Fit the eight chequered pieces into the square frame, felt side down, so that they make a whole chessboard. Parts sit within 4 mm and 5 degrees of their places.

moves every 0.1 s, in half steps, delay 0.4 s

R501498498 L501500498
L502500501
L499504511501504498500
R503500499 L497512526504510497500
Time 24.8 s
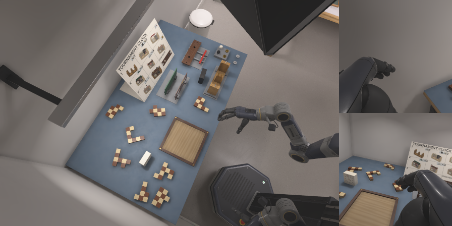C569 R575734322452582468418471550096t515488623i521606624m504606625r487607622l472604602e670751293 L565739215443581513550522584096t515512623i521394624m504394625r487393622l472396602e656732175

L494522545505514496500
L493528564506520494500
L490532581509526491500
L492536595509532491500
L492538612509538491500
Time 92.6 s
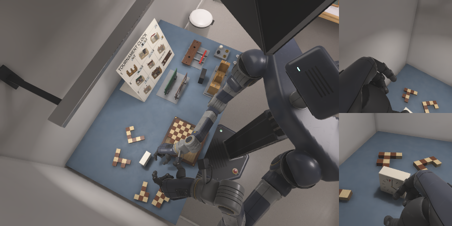C569 R490782285473583451411499546020t515523624i515571626m507544574r490540566l479539559e571759361 L496675265472577558590500543039t515490624i516417625m506456574r490460566l478460559e558703214

R510496410491502504500
R509502407497502501500
R509506407501504498500
R508514409505504496500
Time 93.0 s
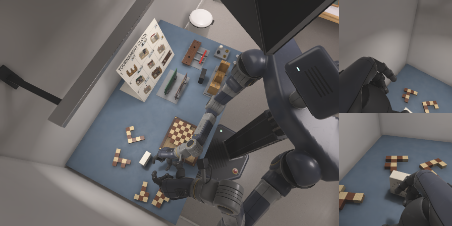C569 R491777274471579446412499547053t515500625i515594626m507544574r490540566l479539559e565757354 L496675265473577558590500543039t515490624i516417625m506456574r490460566l478460559e558703214

R508524413508502493500
R507534433507500495500
R505542457506500497500
R503540481
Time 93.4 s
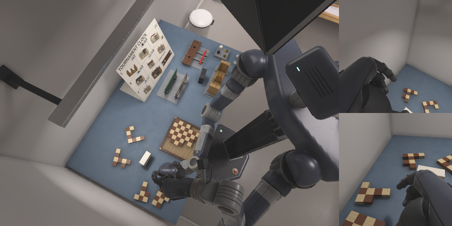C569 R492778255469578446413499548061t515495624i515598625m507544574r490540566l479539559e558752343 L496675265472577558590500543039t515490624i516417625m506456574r490460566l478460559e558703214

R502530496501500498500
R503520504
R503510504
hold
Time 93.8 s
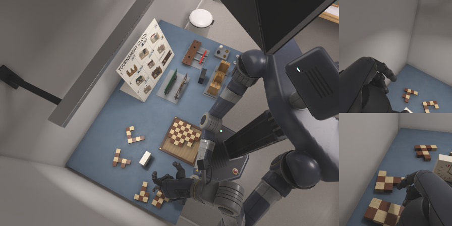C569 R493786239472582451413500550061t515495624i515598625m507544574r490540566l479539559e555741326 L496675265472577558590500543039t515490624i516417625m506456574r490460566l478460559e558703214

hold
hold
hold
hold
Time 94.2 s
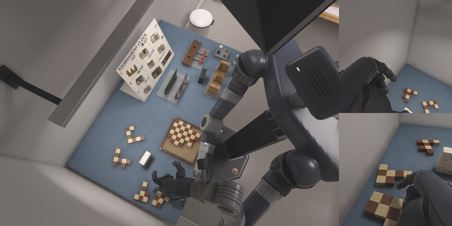C569 R493791239472583451413500550061t515495624i515598625m507544574r490540566l479539559e556741325 L496675265473577558590500543039t515490624i516417625m506456574r490460566l478460559e558703214

R500500504
hold
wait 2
R503508504t500505500i500494500
R504518502
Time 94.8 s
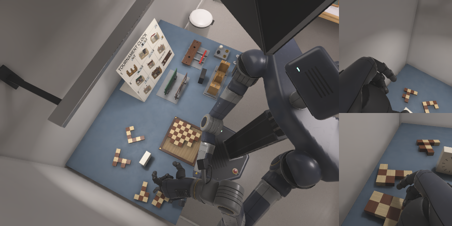C569 R493791239472583451413500550061t515495624i515598625m507544574r490540566l479539559e556741325 L496675265473577558590500543039t515490624i516417625m506456574r490460566l478460559e558703214

R504524502t500504500i500494500
R502522501t500504500i500494500
R501514503t500504500i500494500
R501504503t500499500i500494500
Rt500503500
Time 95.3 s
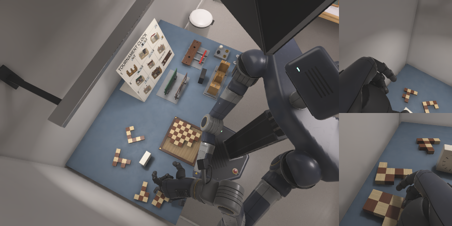C569 R493793239472583451413500550054t515499625i515593625m507544574r490540566l479539559e556741325 L496675265473577558590500543039t515490624i516417625m506456574r490460566l478460559e558703214

Rt500512500i500488500m500500498r500501498l500500498
Rt500522500i501482499m500500497r500500497
Rt501523500i502480499m500500497r500500497l501500497
Rt501524499i502478498m500500497r500500497
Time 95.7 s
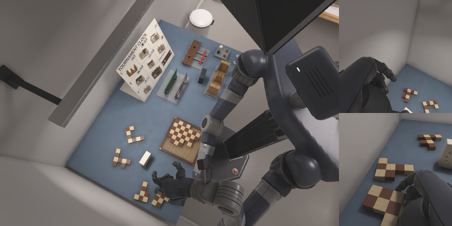C569 R493796239472583451413500550050t515500624i515587625m507544574r490540566l479539559e556740324 L496675265472577558590500543039t515490624i516417625m506456574r490460566l478460559e558703214

Rm500500497r500500497l501501498
R501490503m500500497r500500497l500500498
R501480503t501522499m500500497r500500497l500500498
R502470501
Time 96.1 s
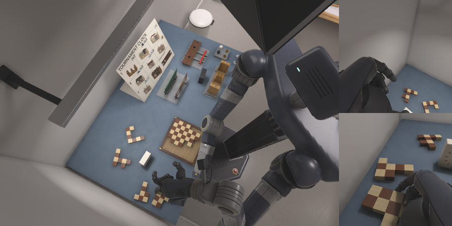C569 R493796239472583451413500550047t515503625i515586625m507544571r490540563l479539557e556740324 L496675265472577558590500543039t515490624i516417625m506456574r490460566l478460559e558703214

R504466502m500500497r500501497l500501498
R503472504
R501480503m500500497l500501498
hold
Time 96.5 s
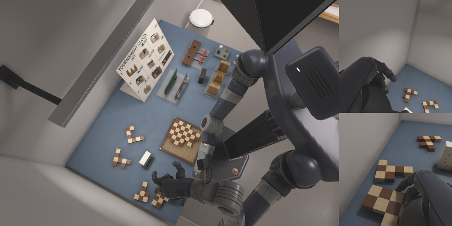C569 R493794239472583451413500550047t515503624i515586625m507544567r490540560l479539554e556741325 L496675265473577558590500543039t515490624i516417625m506456574r490460566l478460559e558703214

Rm500501498r499501499l500501499
hold
hold
R504484509500490500500r500502499
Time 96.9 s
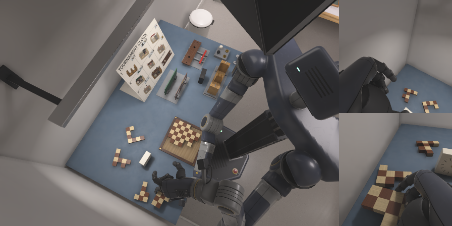C569 R493789239472583451413500549047t515503624i515586625m507544564r490541557l479541552e556741325 L496675265472577558590500543039t515490624i516417625m506456574r490460566l478460559e558703214

R509472516500478500500
R514472528500464500500
R518478535500454500500
R520482538500446500500e505540583
R522486539499442502500e507532579
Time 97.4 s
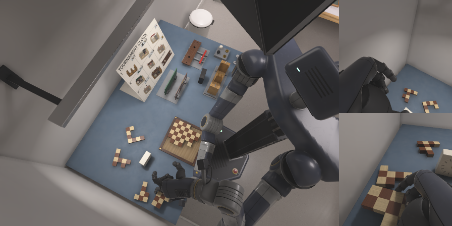C569 R494787240475583450411500545048t515503624i515586625m507545563r490543556l478541551e556744330 L496675265473576558590500543039t515490624i516417625m506456574r490460566l478460559e558703214

R522490539499442502500
R523492537500440500500
R522492539500440500500
R520492538498440499500
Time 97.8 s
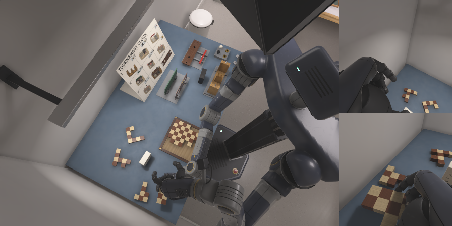C569 R499783247494583445401500511048t515503624i515586625m507545563r490543556l478541551e557753348 L496675265473577558590500543039t515490624i516417625m506456574r490460566l478460559e558703214

R521496536498440499500
R521496536500440500500
R523496537500440500500
R524496536500438500500
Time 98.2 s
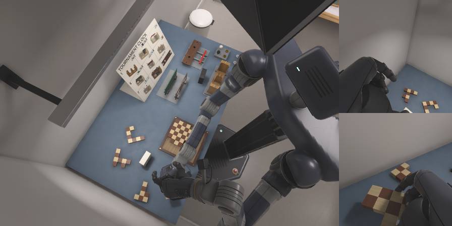C569 R504781255519583447406500467048t515503624i515586625m507545563r490543556l478541551e559756359 L496675265472576558590500543039t515490624i516417625m506456574r490460566l478460559e558703214

R524498536501438498500
R524500536501440498500
R524500536501440498500
R527500535502440501500
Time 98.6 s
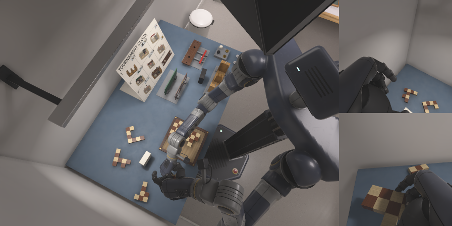C569 R510780263540582460429500429048t515503624i515586625m507545563r490543556l478541551e554754363 L496675265472577558590500543039t515490624i516417625m506456574r490460566l478460559e558703214

R527500535502440501500
R527500535501440498500
R527500535501440498500
R528500533500440500500
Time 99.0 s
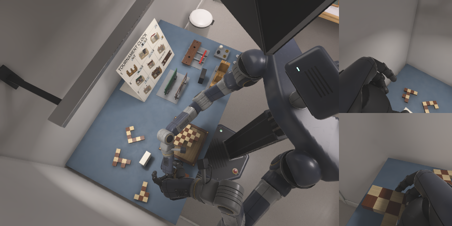C569 R515780271553582481467500406048t515503624i515586625m507545563r490543556l478541551e546750362 L496675265472577558590500543039t515490624i516417625m506456574r490460566l478460559e558703214

R529502534500440500500
R529502534502440501500
R529504534502440501500
R529504534501442498500
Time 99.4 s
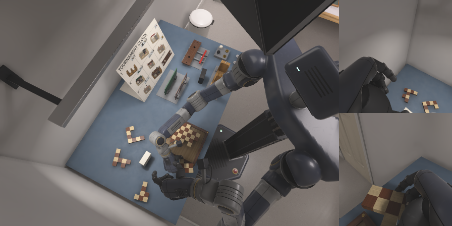C569 R520781279556582504506500400048t515503624i515586625m507545563r490543556l478541551e539745359 L496675265472577558590500543039t515490624i516417625m506456574r490460566l478460559e558703214

R531508535501442498500
R531510535502442501500e490480472
R529512531502448501500e494484477
R522516526500458500500e500490479
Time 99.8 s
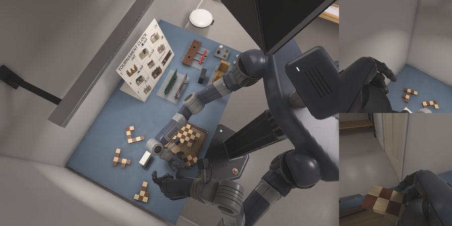C569 R527782288547583531554501416048t515503624i515586625m507545563r490543556l478541551e533738351 L496675265472577558590500543039t515490624i516417625m506456574r490460566l478460559e558703214

R516522517500472500500
R509524512500486500500
R506518506500494500500
R503510504
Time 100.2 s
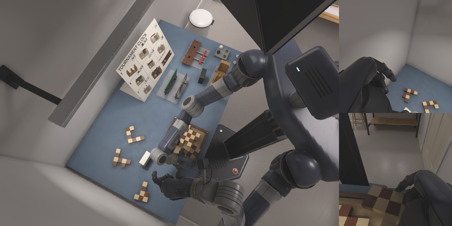C569 R532784295531582548583501444048t515503624i515586625m507545563r490543556l478541551e532735346 L496675265472577558590500543039t515490624i516417625m506456574r490460566l478460559e558703214

R501504503
hold
hold
hold
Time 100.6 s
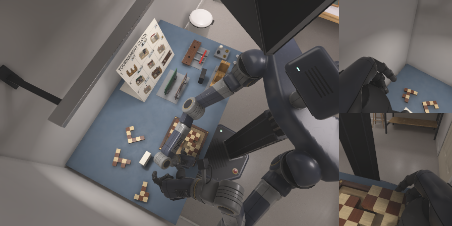C569 R533789297526582551589501454048t515503624i515586625m507545563r490543556l478541551e533735344 L496675265472577558590500543039t515490624i516417625m506456574r490460566l478460559e558703214

hold
hold
R502498501
hold
hold
R504500502
Rt502523499
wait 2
R499500502501500498500
R499502502
R502504501
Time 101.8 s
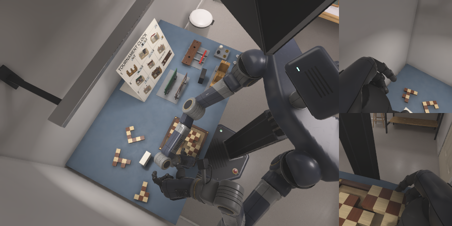C569 R533790297526582551588501453048t515503625i515586625m507545563r490543556l478541551e533735344 L496675265473577558590500543039t515490624i516417625m506456574r490460566l478460559e558703214

R502506501
R501506503
R501504503
hold
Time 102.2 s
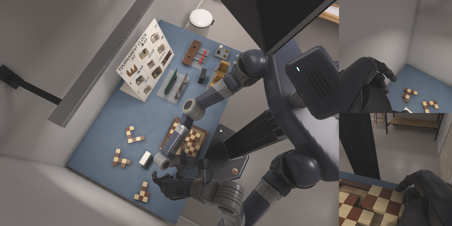C569 R533790297527582551588500453048t515503625i515586625m507545563r490543556l478541551e533735343 L496675265473577558590500543039t515490624i516417625m506456574r490460566l478460559e558703214

hold
R504500502
hold
hold
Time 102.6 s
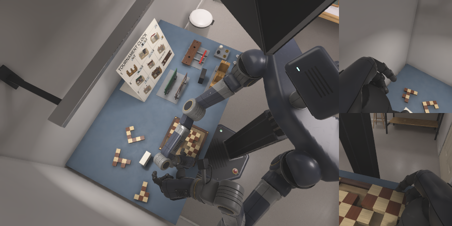C569 R533792297527582551588500453048t515503625i515586625m507545563r490543556l478541551e533735343 L496675265472577558590500543039t515490624i516417625m506456574r490460566l478460559e558703214

R500498504
hold
R500498504
R500498504
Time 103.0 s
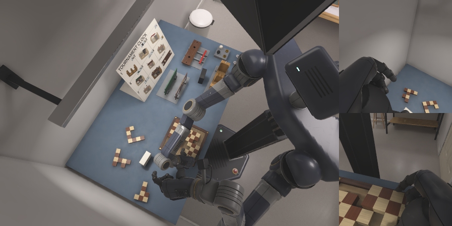C569 R533792296527582551588501453048t515503625i515586625m507545563r490543556l478541551e534735343 L496675265473577558590500543039t515490624i516417625m506456574r490460566l478460559e558703214

hold
hold
hold
R502504501498500499500
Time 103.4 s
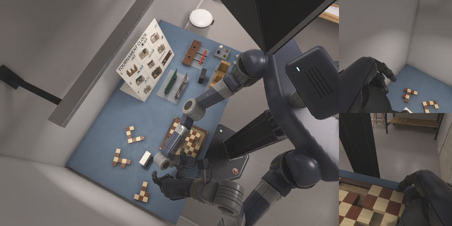C569 R533792297527582551588500453048t515503625i515586625m507545563r490543556l478541551e533735343 L496675265473577558590500543039t515490624i516417625m506456574r490460566l478460559e558703214

R503508499
R504506497497498501500
R504504497
R503502499500498500500
R503500499500498500500
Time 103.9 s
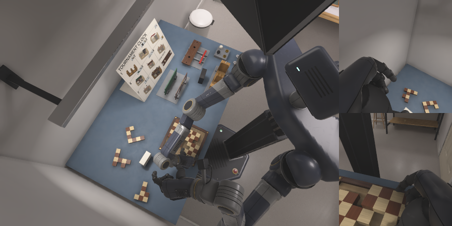C569 R533792297527582551588500453048t515503625i515586625m507545563r490543556l478541551e533735343 L496675265472577558590500543039t515490624i516417625m506456574r490460566l478460559e558703214

R502500501
hold
hold
hold
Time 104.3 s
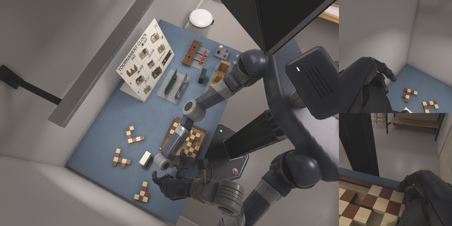C569 R533794296526582551589500454048t515503625i515586625m507545563r490543556l478541551e534734341 L496675265473577558590500543039t515490624i516417625m506456574r490460566l478460559e558703214

R504500502t500511500i500489500
Rt499500500i500499500
Rt500498500i500501500
Rt500498500i500503500
Rt501497500i501504500
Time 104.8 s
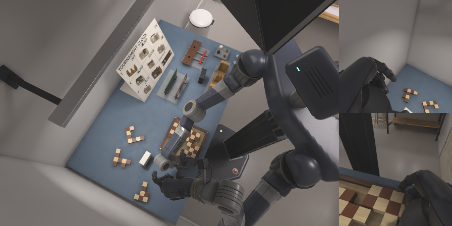C569 R533794296526582551589500455048t515503624i515586625m507545563r490543556l478541551e534734341 L496675265473577558590500543039t515490624i516417625m506456574r490460566l478460559e558703214

R503498504t500495500i500508500m500499503r500499502l500499502
R503492504t500496500m500499506r500500504l500499504
R503482504t499500500r500499504l500499503
R501472503t500502500m500500506r500497504l501499505
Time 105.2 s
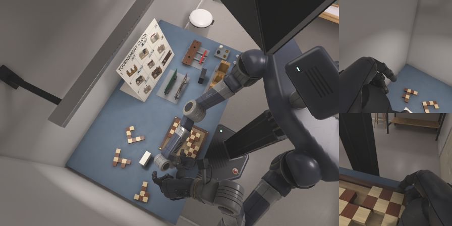C569 R533794296526582551589500455053t515499624i515590625m507545563r490543556l478541551e534734341 L496675265473577558590500543039t515490624i516417625m506456574r490460566l478460559e558703214

R501468503m500500506r500497504
R502472501r500499504l501499504
R504480502r500501503l500500502
R503488504r500500502
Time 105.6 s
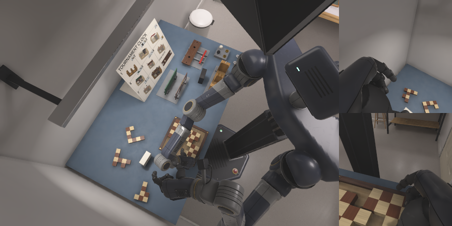C569 R533791296526582551589500455058t515497624i515596625m507544569r490541561l478540555e533735342 L496675265473577558590500543039t515490624i516417625m506456574r490460566l478460559e558703214

Rr500500502
Rm500500501
hold
R502496501t500504500i500495500
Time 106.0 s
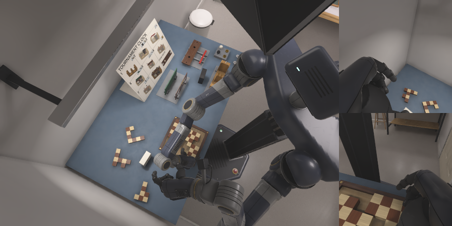C569 R533786296526582551589500455057t515498624i515596625m507544573r490540565l479539559e533735344 L496675265473577558590500543039t515490624i516417625m506456574r490460566l478460559e558703214

R497480501500502500500t500512500i500487500
R491462500500508500500t500512500i500487500
R472454494501524498500t500512500i500488500
R453456490501540498500t500511500i500488500
R439464490501550498500t500510500i500495500
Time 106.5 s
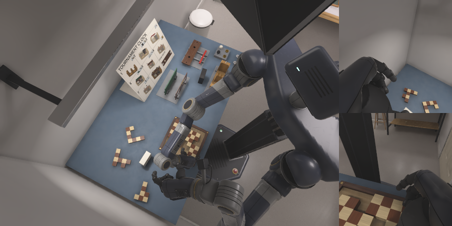C569 R533785296526582551589500454050t515502624i515590625m507544574r490540566l478539559e533735344 L496675265473577558590500543039t515490624i516417625m506456574r490460566l478460559e558703214

R437474491504554497500t500502500i500495500
R437480495504556497500t500502500e480486525
R437484498501556498500t500499500i500498500e483492532
R439486499501556498500t501508499i501492499m500500498r500500499l500500499
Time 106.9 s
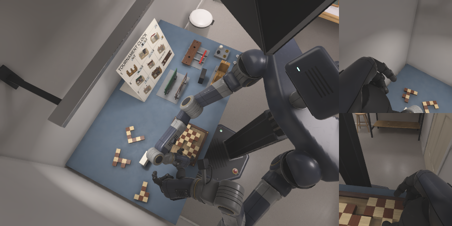C569 R524776293540582542574499432028t515517624i515575625m507544574r490540566l478539559e529732347 L496675265472577558590500543039t515490624i516417625m506456574r490460566l478460559e558703214

R443488501501556498500t500503500i500497500m499500500r499500500l501500500
R443492505501556498500t501510498i501491498m500500498r500500498l501500499
R443494508499556497500t499498500i499504500m500500501r500500501l500500501
R445494509499556497500
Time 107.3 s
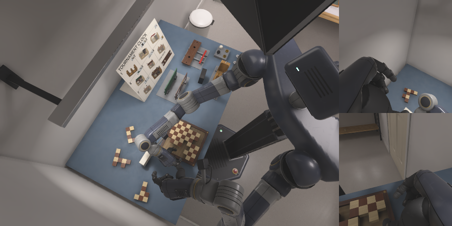C569 R510772291556580523539500408024t515519624i515572625m507544574r490540566l478540559e526730353 L496675265473577558590500543039t515490624i516417625m506456574r490460566l478460559e558703214

R447494510500556500500i499506501r500500501
R450496512500556500500
R452498513500556500500
R454498514498556499500e528528533
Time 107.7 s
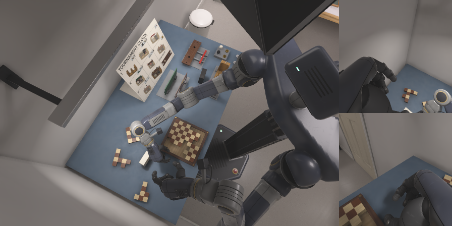C569 R498770291562578498497499400020t515522624i515571625m506544574r490540566l478539559e528734361 L496675265473577558590500543039t515490624i516417625m506456574r490460566l478460559e558703214

R455498516498556499500
R458498518500556500500
R460498519500556500500
R462500520500556500500
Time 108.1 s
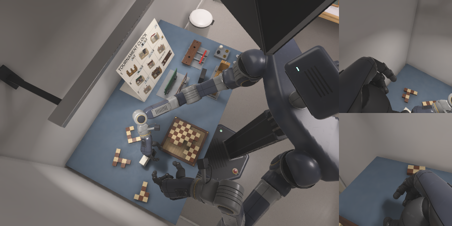C569 R487770292558578475461500408023t515520624i515573625m506544574r490540566l478539560e532740367 L496675265473577558590500543039t515490624i516417625m506456574r490460566l478460559e558703214

R463500519500556500500
R464500519502556501500
R466500520502556501500
R470500522502556501500
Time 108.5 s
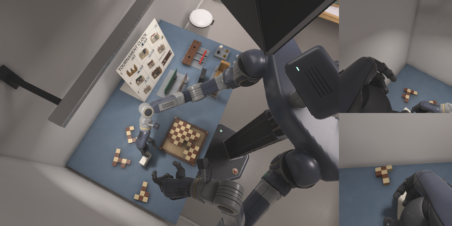C569 R477770296542577453426500433023t515520624i515573625m506544574r490540566l478539560e540746372 L496675265473577558590500543039t515490624i516417625m506456574r490460566l478460559e558703214

R472502522502556501500
R475504521502556501500
R475504521502556501500
R477504522503556499500
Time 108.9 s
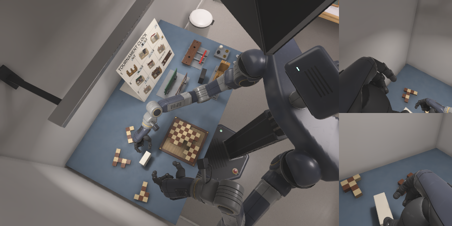C569 R467770300516578440403500475023t515520624i515573625m506544574r490540566l478539560e551753373 L496675265473577558590500543039t515490624i516417625m506456574r490460566l478460559e558703214

R480506521503556499500
R481508522503556499500
R484510521504558497500
R484510521504558497500
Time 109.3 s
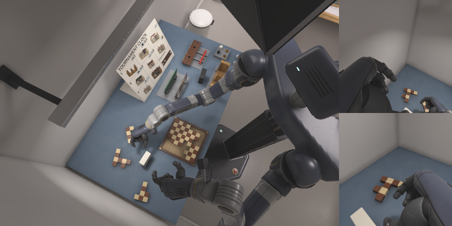C569 R461771304493579439401500512023t515520624i515573625m506544574r490540566l478539560e556755370 L496675265473577558590500543039t515490624i516417625m506456574r490460566l478460559e558703214

R486512522504556497500e472488476
R488516523504556497500
R490518522504558497500
R493522521504558497500
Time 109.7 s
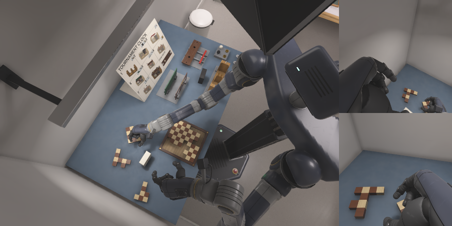C569 R455773310467580450417500556023t515520624i515573625m506544574r490540566l478539560e557756364 L496675265473577558590500543039t515490624i516417625m506456574r490460566l478460559e558703214

R496528520502556496500
R498540517502548496500
R500548513502538496500
R501542510501522498500
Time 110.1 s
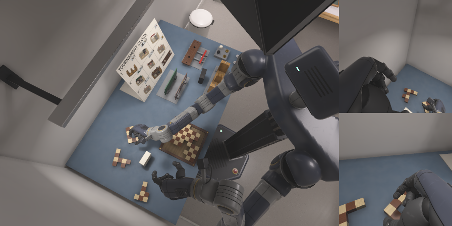C569 R452777315453582467444500583023t515520624i515573625m506544574r490540566l478539560e552753359 L496675265473577558590500543039t515490624i516417625m506456574r490460566l478460559e558703214

R502532505500508500500
R501520503
R502510501
hold
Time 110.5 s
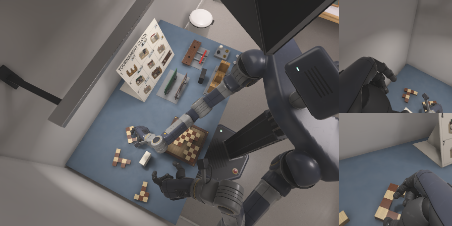C569 R451787319446583486474500597023t515520624i515573625m506544574r490540566l478539560e545748350 L496675265473577558590500543039t515490624i516417625m506456574r490460566l478460559e558703214

hold
hold
R503510499t500505500i500496500
R503520495
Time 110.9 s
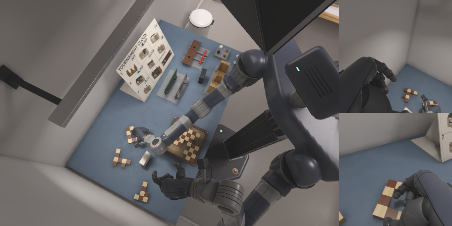C569 R451790319446583486475500597023t515520624i515573625m506544574r490540566l478539560e545747350 L496675265472577558590500543039t515490624i516417625m506456574r490460566l478460559e558703214

R502526496t500505500i500496500
R502524501498500499500t500504500i500496500
R502516501t500503500i500496500
R502506501t500503500i500496500
Rt500503500i500496500
